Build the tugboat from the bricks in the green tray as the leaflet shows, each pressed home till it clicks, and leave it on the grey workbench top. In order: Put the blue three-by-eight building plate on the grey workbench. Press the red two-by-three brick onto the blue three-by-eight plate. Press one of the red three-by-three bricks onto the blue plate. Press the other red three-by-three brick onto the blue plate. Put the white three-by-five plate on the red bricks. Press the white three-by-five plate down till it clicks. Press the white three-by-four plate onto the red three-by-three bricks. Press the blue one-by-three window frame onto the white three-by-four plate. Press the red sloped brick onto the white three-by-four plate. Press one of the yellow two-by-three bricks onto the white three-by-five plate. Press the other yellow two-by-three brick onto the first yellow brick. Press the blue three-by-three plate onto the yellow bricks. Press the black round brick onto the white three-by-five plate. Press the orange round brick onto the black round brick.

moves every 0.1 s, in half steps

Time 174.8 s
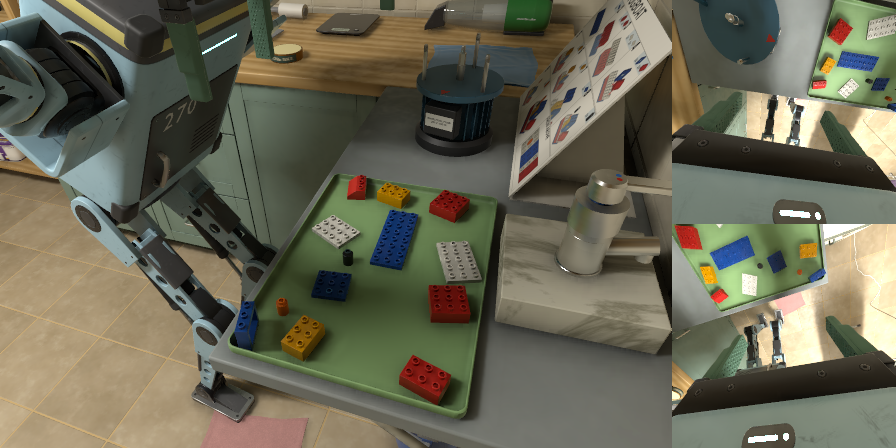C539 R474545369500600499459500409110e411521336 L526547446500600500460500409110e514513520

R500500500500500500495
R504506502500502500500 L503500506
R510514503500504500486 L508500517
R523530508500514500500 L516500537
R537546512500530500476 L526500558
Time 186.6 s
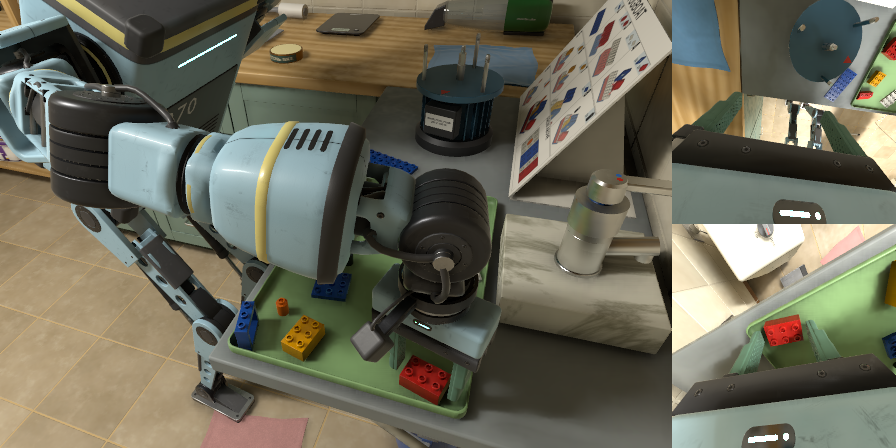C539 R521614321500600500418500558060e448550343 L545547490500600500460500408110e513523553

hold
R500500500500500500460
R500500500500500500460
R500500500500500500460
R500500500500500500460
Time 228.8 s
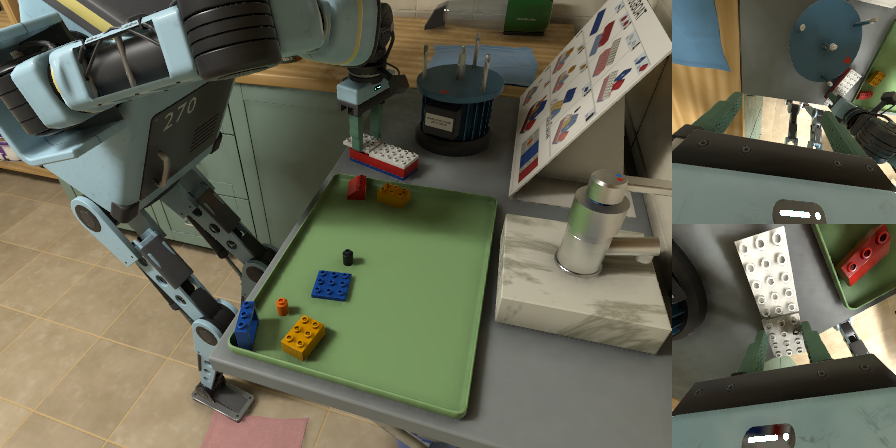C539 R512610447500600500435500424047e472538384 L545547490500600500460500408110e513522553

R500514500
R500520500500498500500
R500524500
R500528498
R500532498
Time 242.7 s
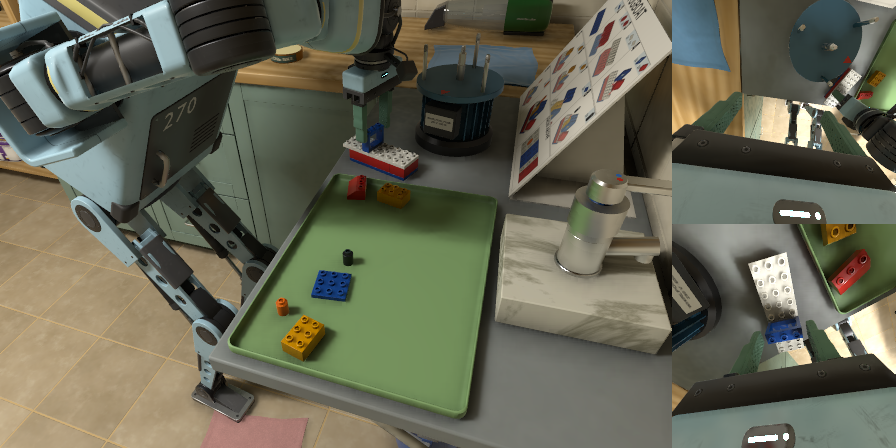C539 R515602444501600501434501425060e470534382 L545547490500600500460500408110e513522553

R496450478500490500500e484472486
R489464457500482500500
R481484432500472502500
R477506414500462502500
R476528410500458500500e466516423
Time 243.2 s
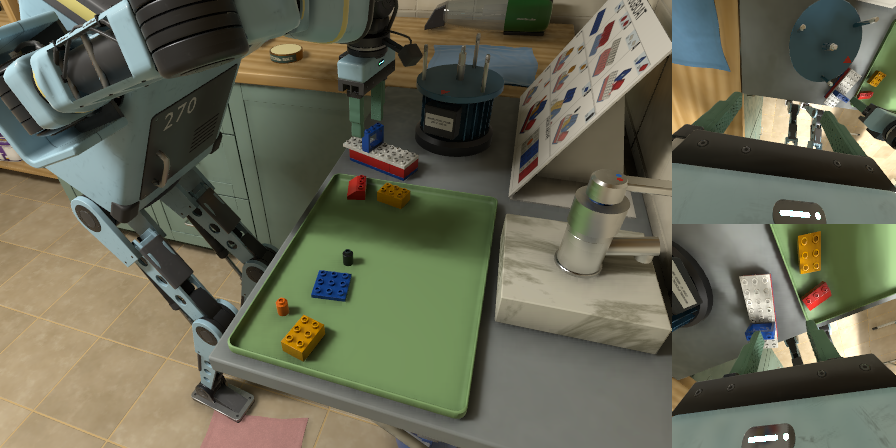C539 R511595430500600501452501412060e463532369 L545547490500600500460500408110e513523553

R479542418498458500500
R484554441498458500500
R490558465500460500500
R494546485500470500500
R497530494498482500500
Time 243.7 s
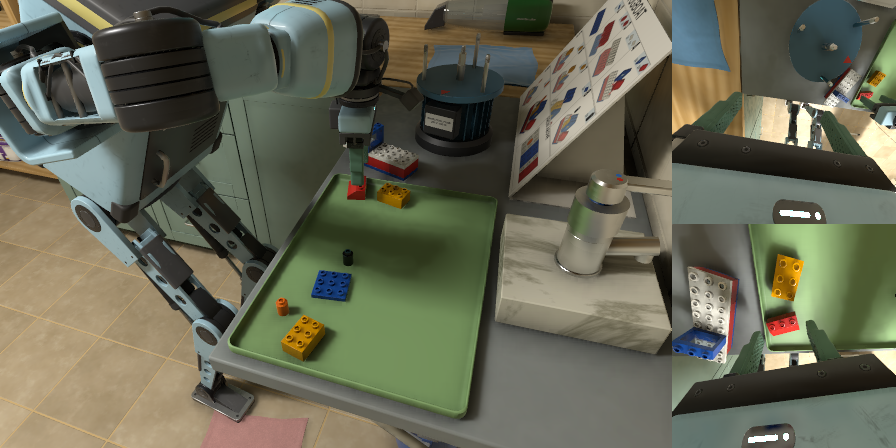C539 R507608416501600500486501401060e459540357 L545548490500600500460500408110e513522553

R500514498498492500500
hold
hold
hold
R500510504
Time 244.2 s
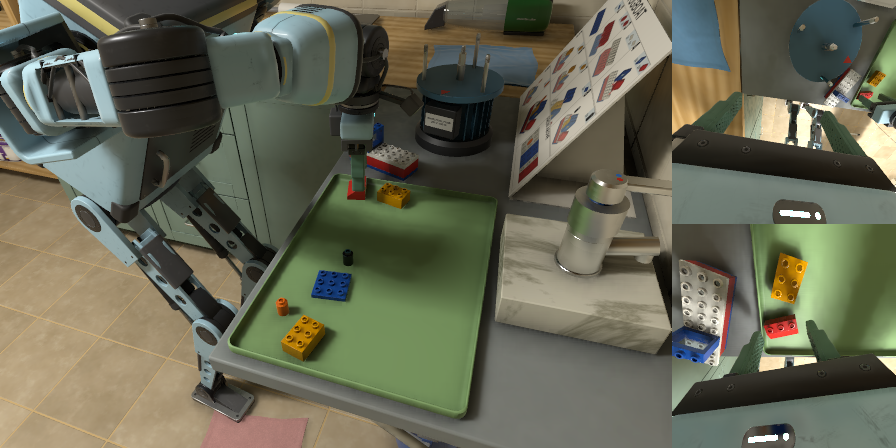C539 R507609415500600500490500401060e459541357 L545547490500600500460500408110e513522553

R499518508
R499522506
R500518502
R500512500
hold
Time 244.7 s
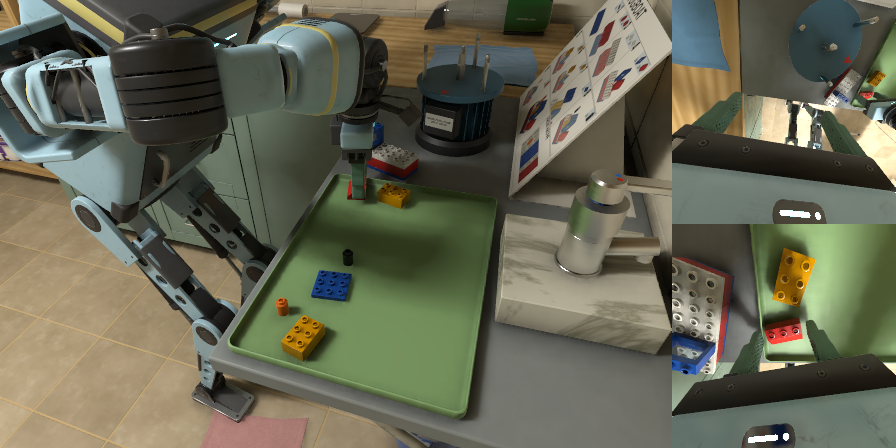C539 R507614417500600500490500401060e460543358 L545547490500600500460500408110e513522553

hold
R500500500500500500460
R500500500500500500460
R500500500500500500460
R500500500500500500490
R500500500500500500490
R500500500500500500490
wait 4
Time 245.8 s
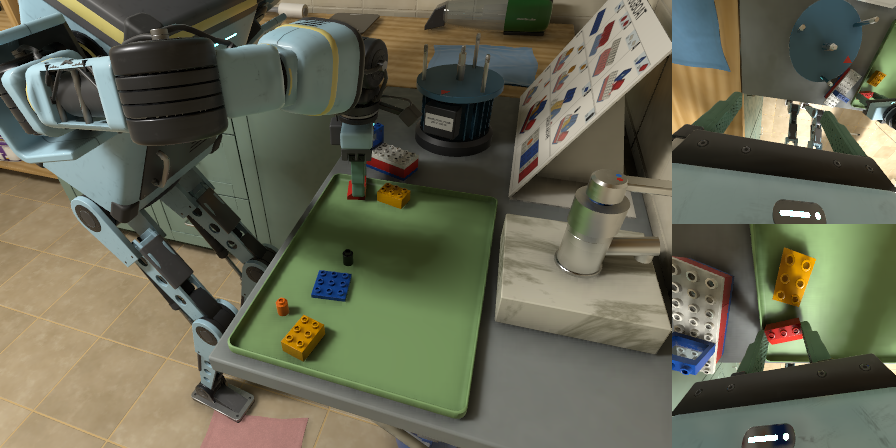C539 R507614417500600500490500401046e460543358 L545547490500600500460500408110e513522553

R500490500
R500476500e496482502
R500456500e492470503
R501438506500502502500
R502424520500512502500
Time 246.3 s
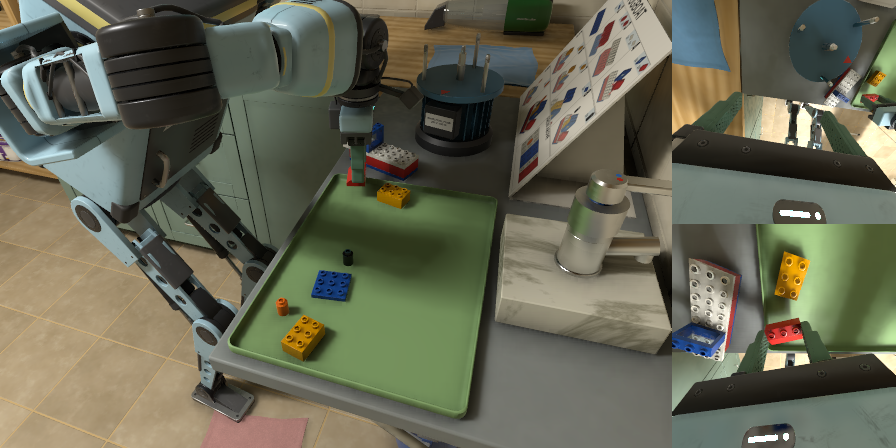C539 R507605417500600500489500401046e459538359 L545547490500600500460500408110e513523553

R500420540500524500500
R501434564500538500500
R501454584500546500500e523460568
R502476596500548500500e526466578
R502492596500546500500e526478578
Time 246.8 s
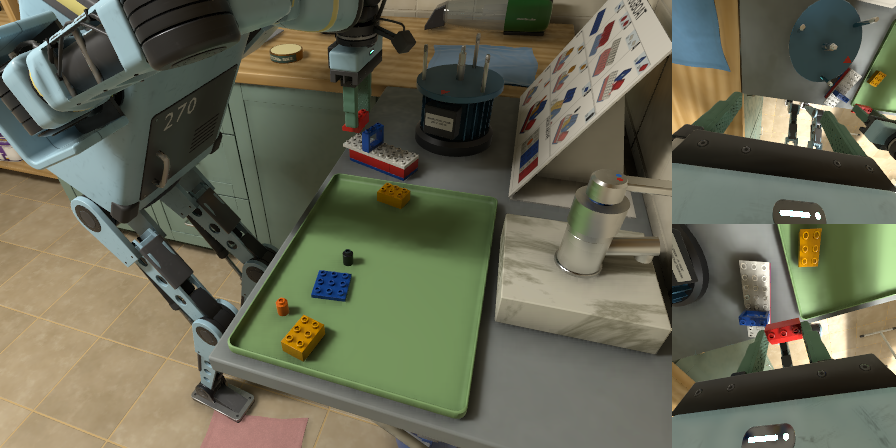C539 R508590435500600500455500411046e463528373 L545547490500600500460500408110e513523553

R503508582500540500500
R502520562500532498500
R500526534500518498500
R499522512500508500500
R500512502502502500500
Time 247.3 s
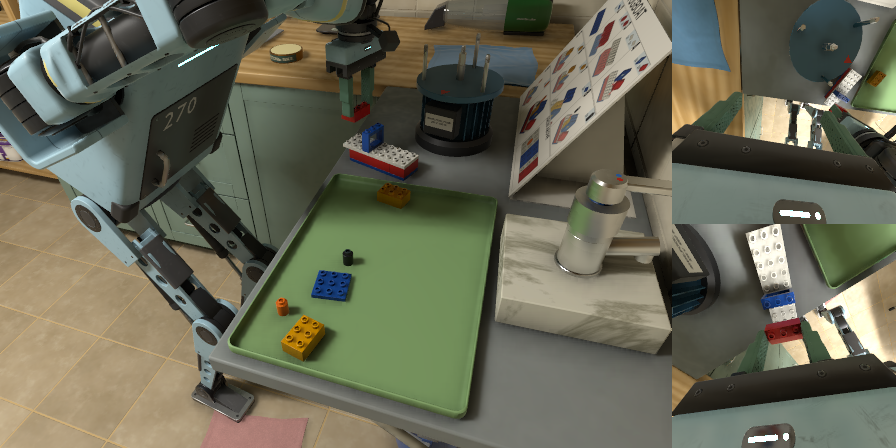C539 R508594450500600499435499424046e468528385 L545547490500600500460500408110e513522553

R500504500
hold
hold
R500512500
R502524498498500500500
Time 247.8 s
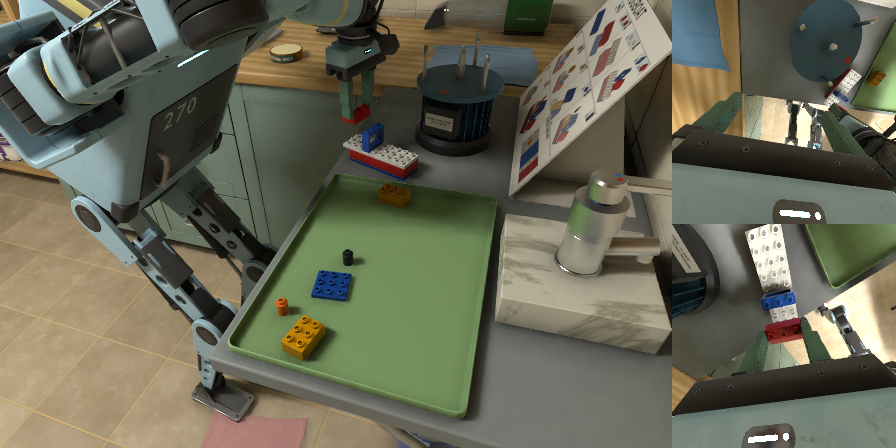C539 R508596450500600500435500424046e468529385 L545547490500600500460500408110e513522553

R500538498
R500544500498500500500
R500538500e507510509
R500524500e502504504
R500514500
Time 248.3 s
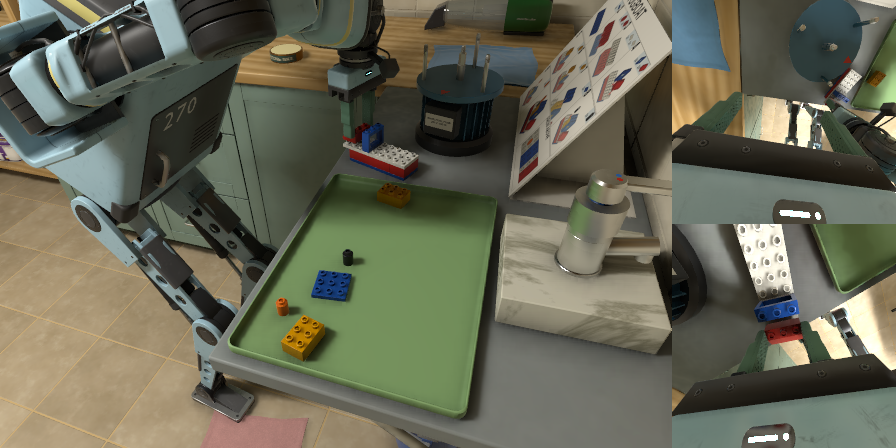C539 R508605450500600498435499424046e470532386 L545548490500600500460500408110e513523553

R500512500
R500510500
R500512500
R500516500
R500520500
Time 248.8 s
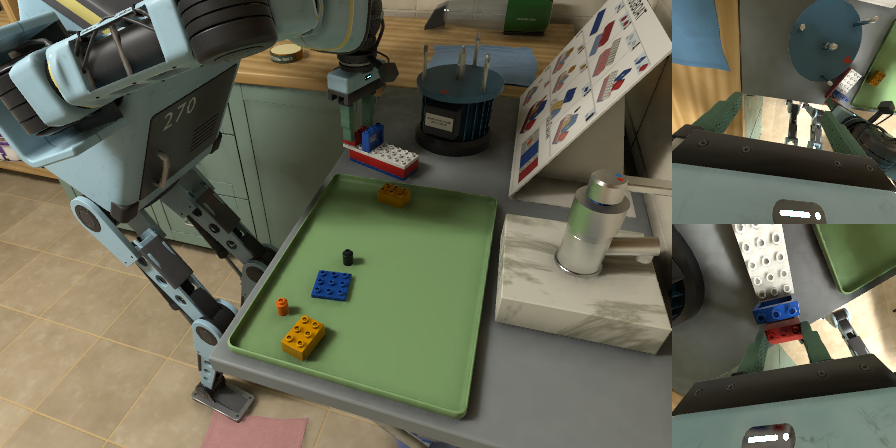C539 R508606449500600499435499424046e471533386 L545547490501600500460500408110e513522553

R500524500
R500524500
hold
hold
R500512500
R500504500498502502514
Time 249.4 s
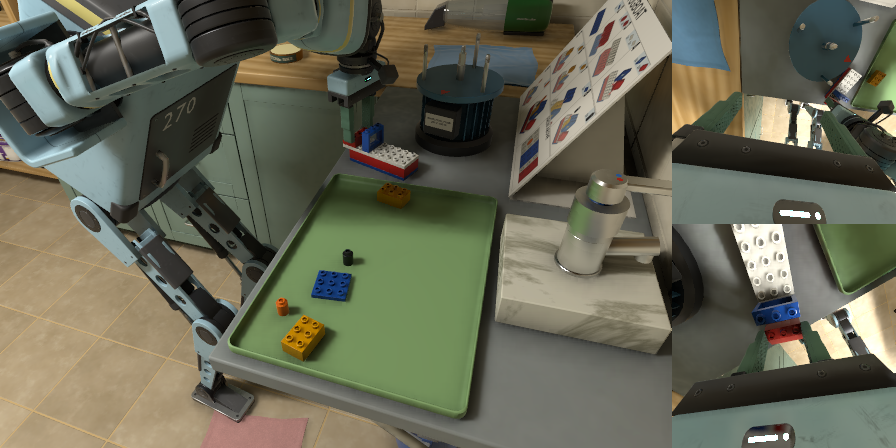C539 R508607449500600499435500424046e471534385 L545547490501600500460500408110e513523553

R500502500
hold
hold
hold
hold
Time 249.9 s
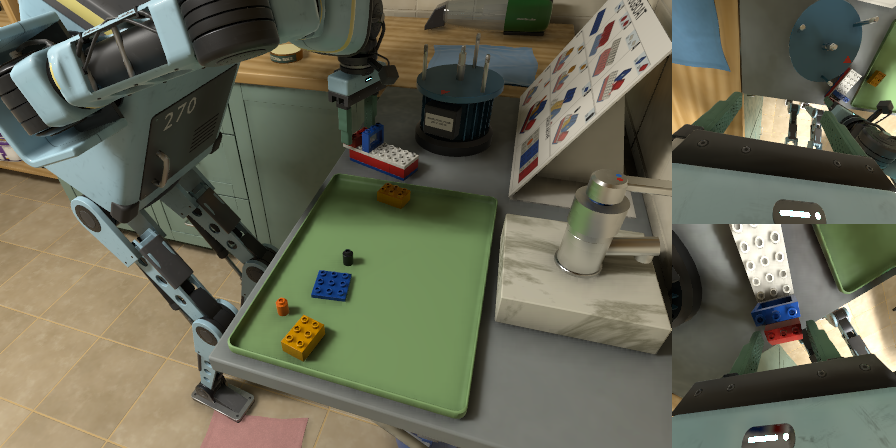C539 R508607449500600498434498425060e471534386 L545547490500600500460500408110e513523553

R500488500
R500476500
R500460500
R500448496e488472497
R498450478500498500500e482470482
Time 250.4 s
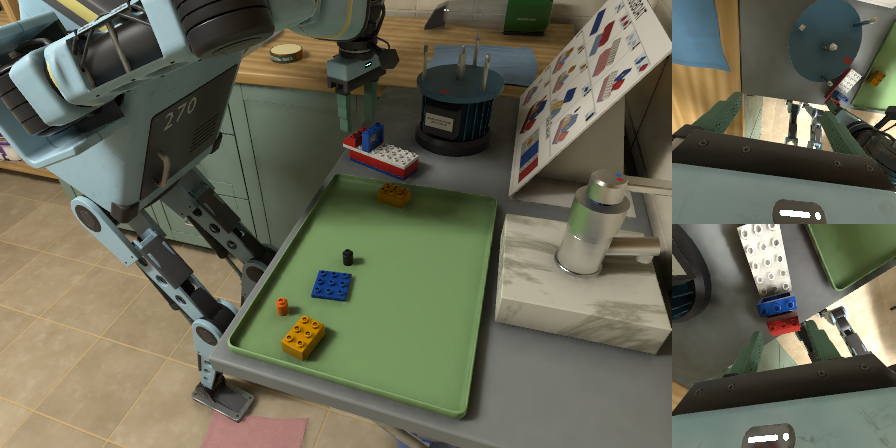C539 R508601449500600498434498425060e469530386 L545547490500600500460500408110e513523553

R493462454
R487478429500498500500
R482490409500496500500
R481498399e457498418
R481504397500496500500e453502420
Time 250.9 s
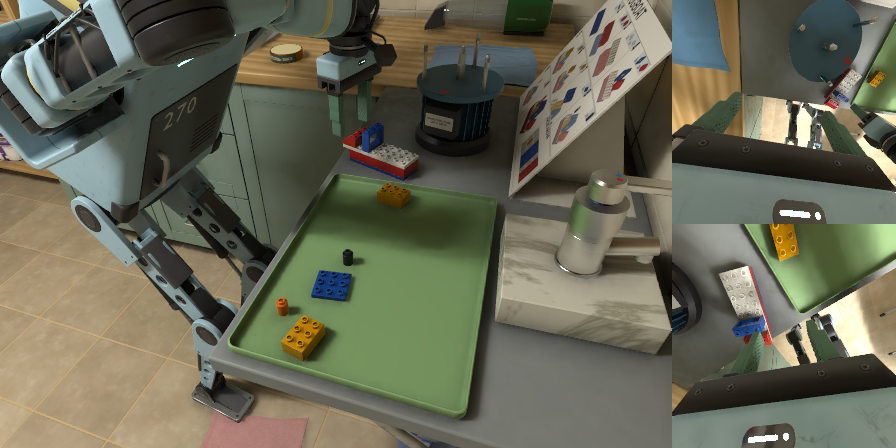C539 R505593432500600498436499423060e460527368 L545548490500600500460500408110e513523553

R481508399e449508421
R481510399500496502500e450514427
R483512399500496502500e446516429
R483510399500496500500e443518434
R481510399500496500500e439518438
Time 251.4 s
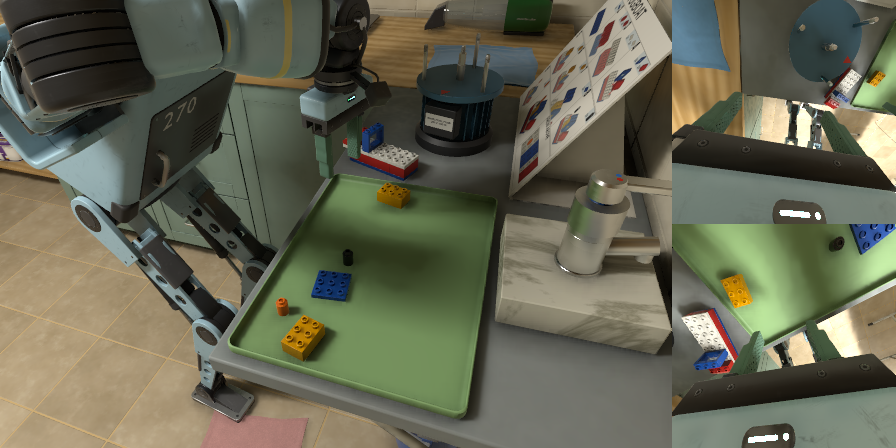C539 R499596402500600499439499421060e446530348 L545547490500600500460500408110e513522553

R481512397e438518444
R481510399500498500500e438520450
R481510399500496500500e439524454
R483510399500496500500e440522460
R483512397500496500500e442520466
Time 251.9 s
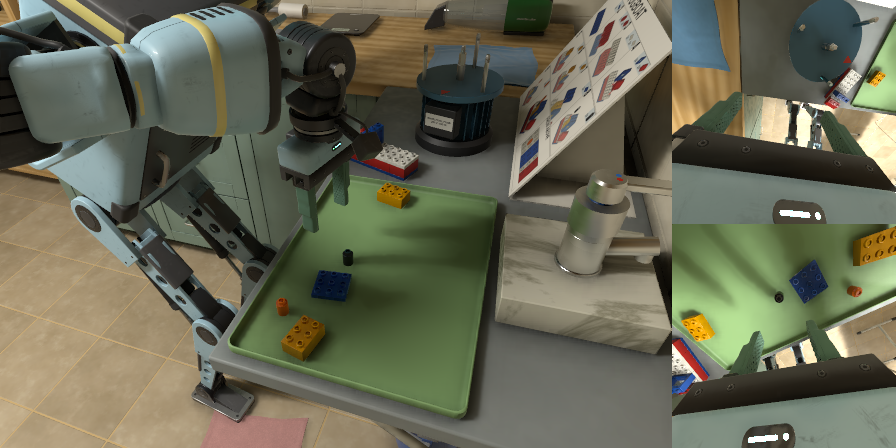C539 R494599374500600500442500419060e428536334 L545547490500600500460500408110e513523553

R481512397
R481512399500496500500
R482516401
R484520403500496500500
R485526415e471516489
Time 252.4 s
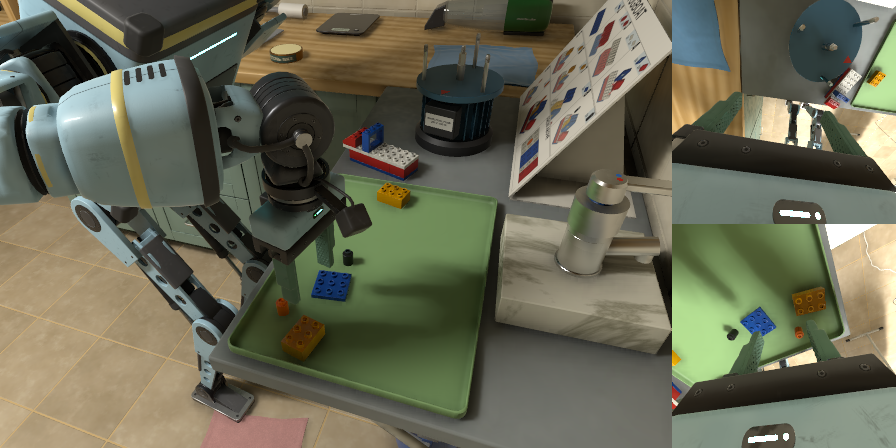C539 R489603346500600500445500417060e414544327 L545547490500600500460500408110e513522553

R489530435498498500500
R494524460498498500500
R496520482500498500500
R499512494
hold
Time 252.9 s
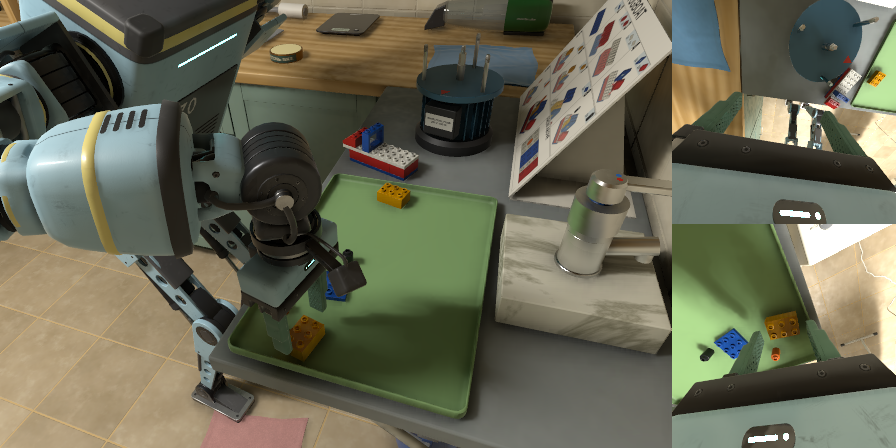C539 R487609336500600500446500416060e411546326 L545547490500600500460500408110e513523553

hold
R500510504
R501518506
R498522504
R500518500
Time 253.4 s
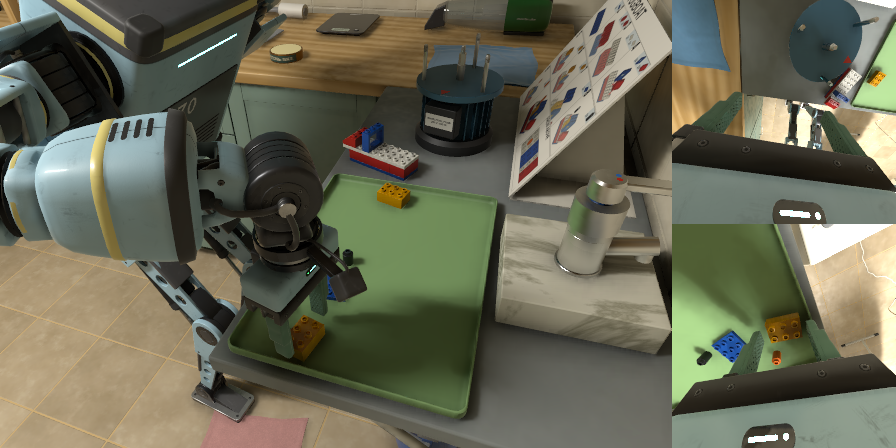C539 R487612337500600500446500416060e411547326 L545547490500600500460500408110e513523553

R500510500
R500504500
hold
hold
R500500500500498500460
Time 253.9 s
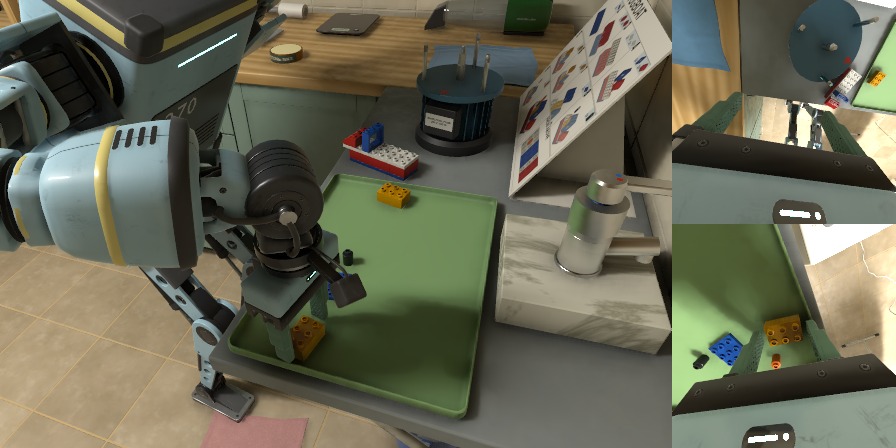C539 R487614337500600500446500416060e411548326 L545547490500600500460500408110e513523553

R500500500500498500460
R500500500500500500460
R500500500500500500490
R500500500500500500490
R500500500500500500490
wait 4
R500488500
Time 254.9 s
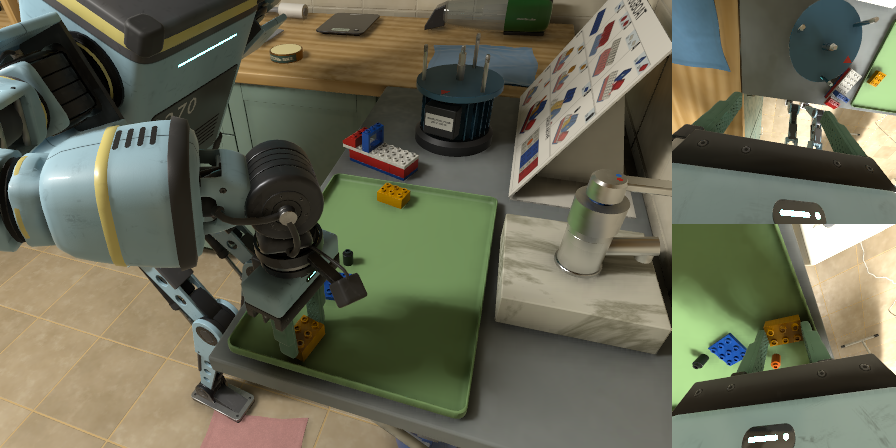C539 R487614337500600500447500415046e411548326 L545547490500600500460500408110e513523553

R500474502
R505458514
R509446531500502500500e515474508
R518448560e526466513
R527456586500504500500e544466519
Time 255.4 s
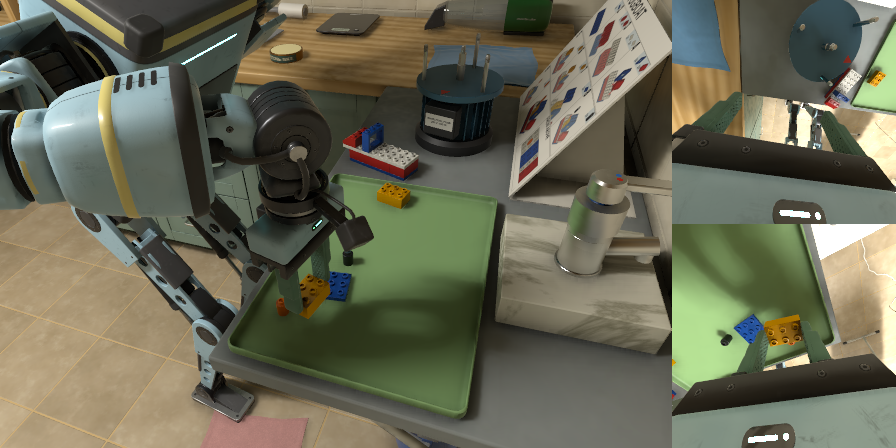C539 R490602346500600500446500416046e414543328 L545547490500600500460500408110e513523553

R533468599e555470524
R533476603500504502500
R531482603500504502500
R531484605500504500500
R533488603500504498500e565474543
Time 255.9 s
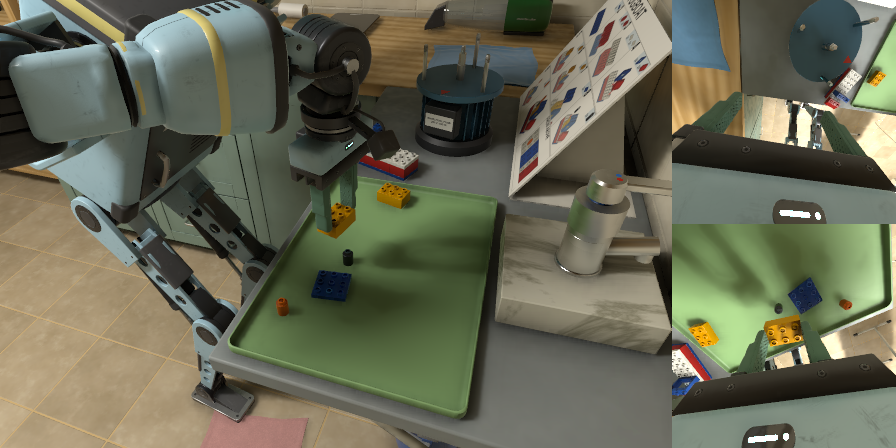C539 R499596375500600499442499418046e431536336 L545547490500600500460500408110e513523553

R533488603502504500500e566474549
R533486603502506500500e566480553
R533486605e565480560
R533486603500504500500
R533488603500504500500
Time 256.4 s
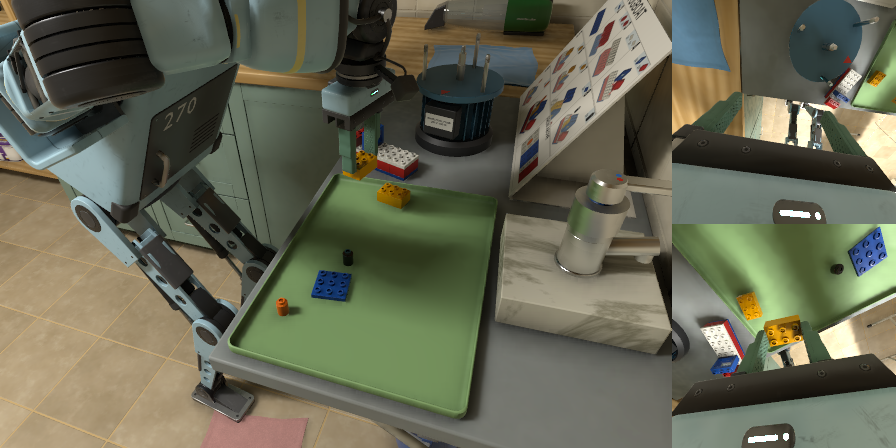C539 R508592403499600500439499421046e449530351 L545547490500600500460500408110e513522553

R533488603500504500500
R533488605500504498500e553488579
R533492605500504498500e549490583
R531496603500504500500e545498584
R527508590502504500500e538506574
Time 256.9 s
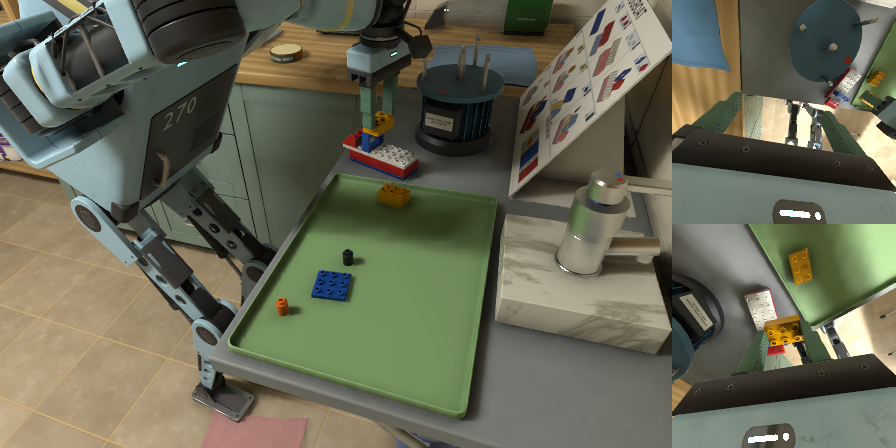C539 R517590431499600499436499423046e464528374 L545547490500600500460500408110e513522553

R524518572
R515522543500502498500
R506522517
R500516504
R500506500
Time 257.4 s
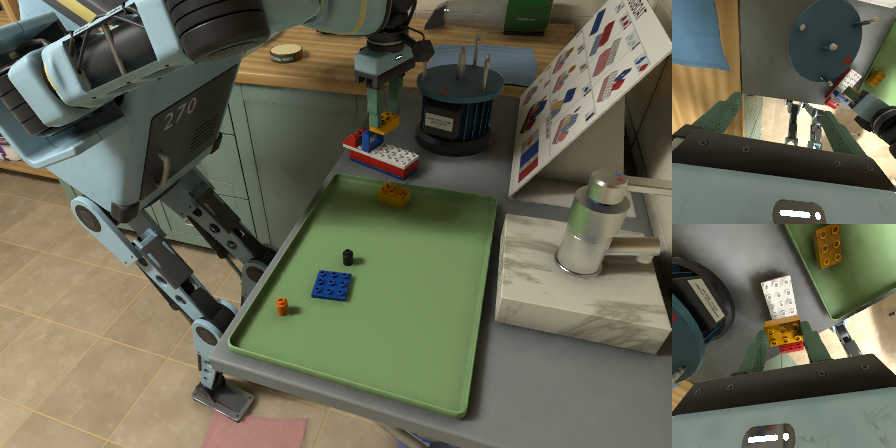C539 R520595440500600500435500424046e469531383 L545547490500600500460500408110e513523553

hold
hold
R500510500
R500522498
R500536498
R500544500
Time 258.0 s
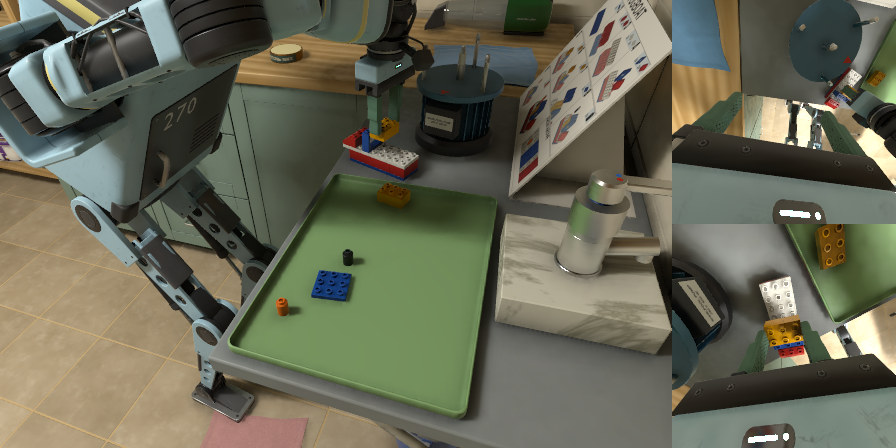C539 R520599439500600500435500424046e470533382 L545547490500600500460500408110e513523553

R498538502
R496524502
R498514500502500500500e502504500
R500512500
R500510500
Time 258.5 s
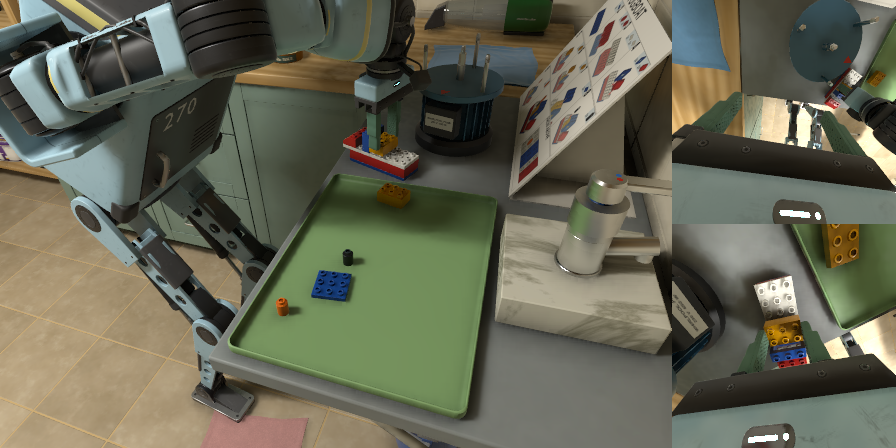C539 R520606440500600500435500424046e471536382 L545548490500600500460500408110e513523553

R500512500
R500516500
R500520500
R500524500
R500524500
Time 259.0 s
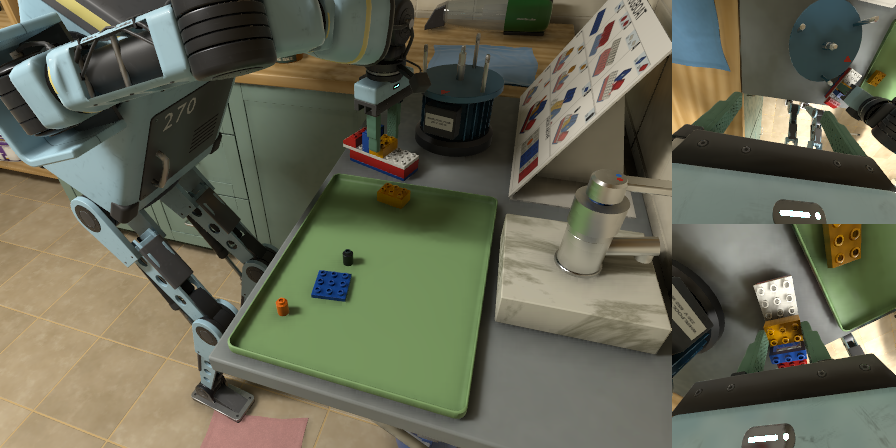C539 R520607440501600501435501424046e471537382 L545547490501600500460500408110e513523553

R500522500
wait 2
R500512500
R500504500500500502514
R500502500
hold
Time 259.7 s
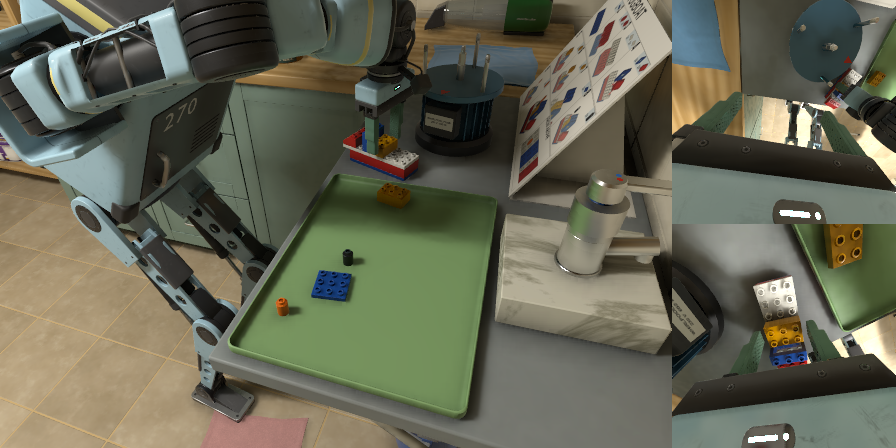C539 R520607440500600501435500424060e471537382 L545548490500600500460500408110e513523553

hold
hold
hold
R500490500
R500478500
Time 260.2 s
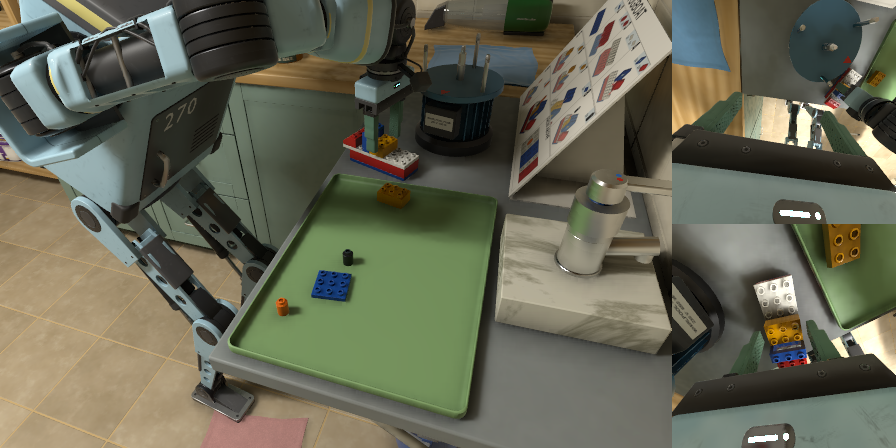C539 R520606440500600501435500424060e471537382 L545547490500600500460500408110e513523553

R500464500e492476503
R500454498
R501454492500494500500
R502462482500484500500
R503474470500468500500
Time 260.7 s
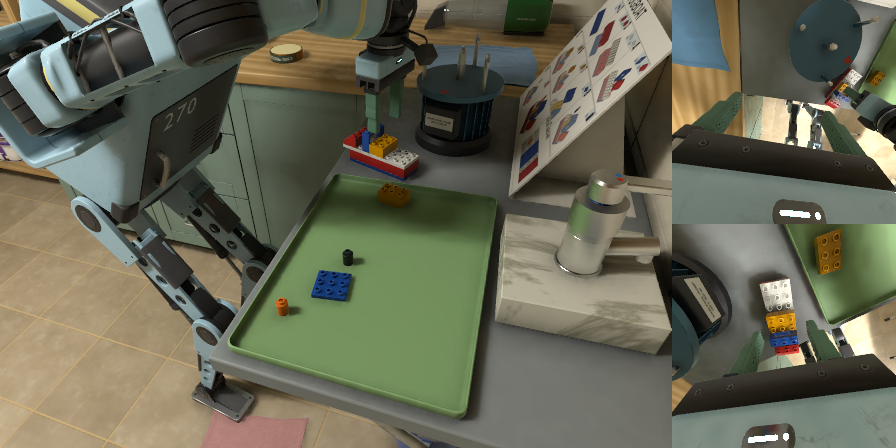C539 R520595437500600501442500419060e468532381 L545547490500600500460500408110e513523553

R504484461500454500500
R504496457500444500500e489506467
R503502455500442500500
R503506455500442500500
R503508455500442500500
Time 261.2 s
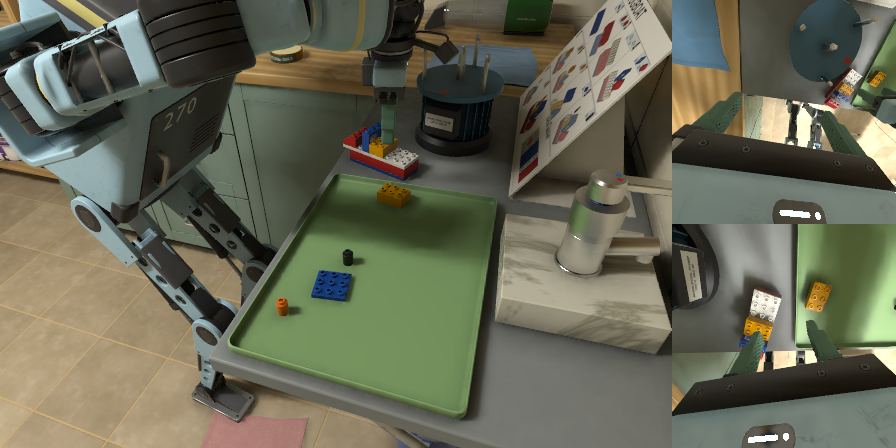C539 R521594426500600501485501401060e466534372 L545547490500600500460500408110e513523553

R503510455500442500500
R504514457500442500500e491512475
R504518459500440500500
R504520459500440498500
R502528464500442500500
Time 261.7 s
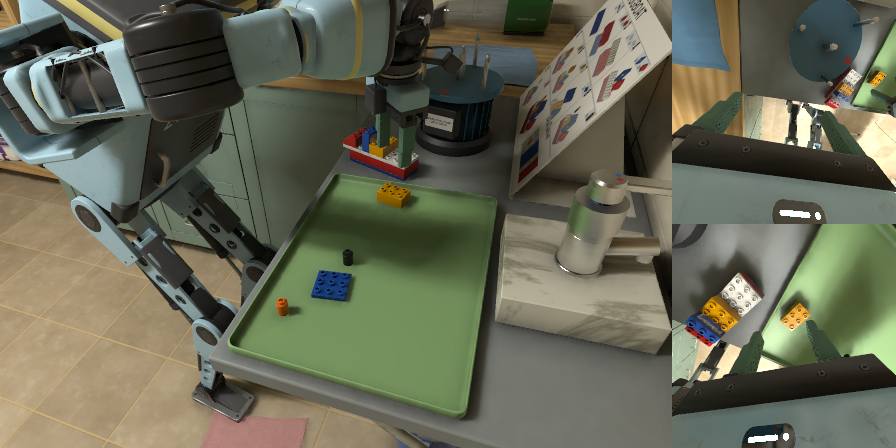C539 R522599413500600500545500411060e463540364 L545547490500600500460500408110e513523553

R503532470500442500500
R501538476500444500500e496524484
R500540484500446498500e499518490
R501534490500460498500
R501524494500474500500
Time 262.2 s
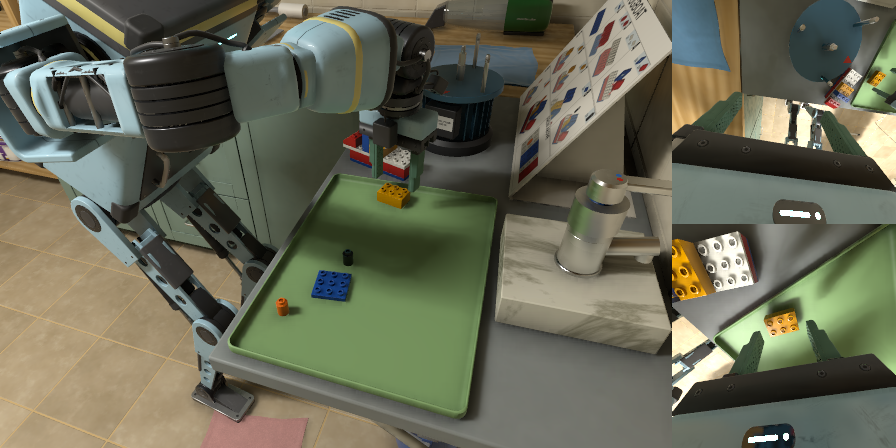C539 R522608408500600500580500440060e462546360 L545547490500600500460500408110e513523553

R500514500
hold
R500500500
hold
R500500500
R500506502
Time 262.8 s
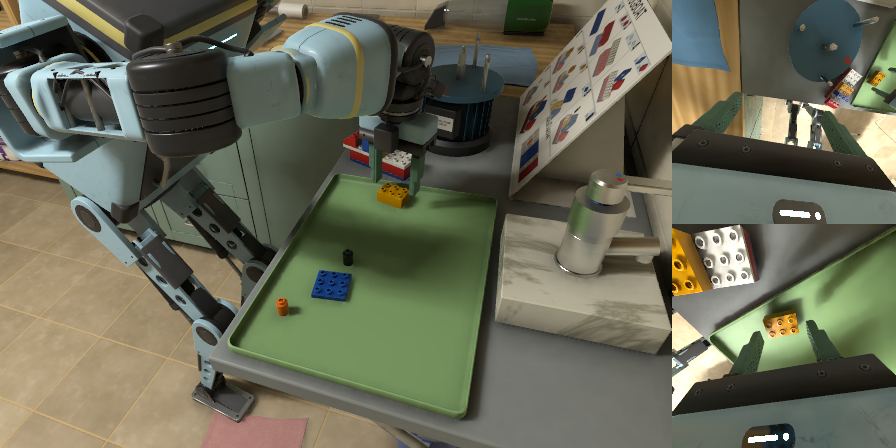C539 R522609408500600500582500442060e463547360 L545547490500600500460500408110e513523553

R498512504
R498520504500498500500
R498526504
R498524502
R500516500
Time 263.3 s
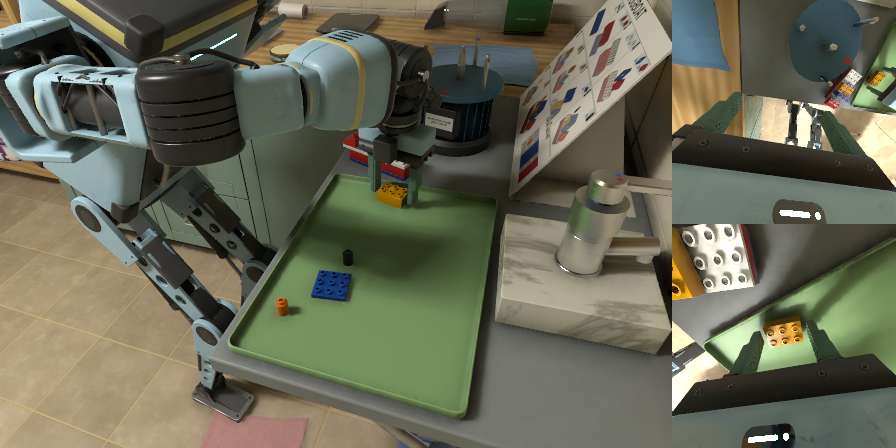C539 R522615409500600500582500443060e463550360 L545547490500600500460500408110e513523553

hold
hold
R500500500500500500460
R500500500500500500460
R500500500500500500460
